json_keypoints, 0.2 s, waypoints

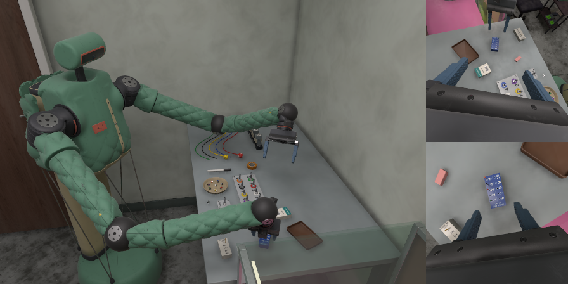R 977 -84 81, -6 35 -93, 99 17 0, 66. L 939 187 265, 8 -72 -69, -100 -8 -3, 110. Camera 1194 -897 988, -40 76 -51, 89 45 -3
{"right": {"points": [984.6, -126.4, 193.1, 934.6, -91.4, 81.2, 1019.6, -76.7, 81.1]}, "left": {"points": [930.4, 272.8, 347.7, 874.7, 181.7, 262.8, 1004.2, 191.8, 266.4]}}

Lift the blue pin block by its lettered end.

{"right": {"points": [984.1, -121.7, 169.5, 939.6, -86.1, 57.3, 1014.5, -72.4, 57.7]}, "left": {"points": [930.5, 272.7, 347.7, 874.9, 181.6, 262.7, 1004.4, 191.7, 266.3]}}
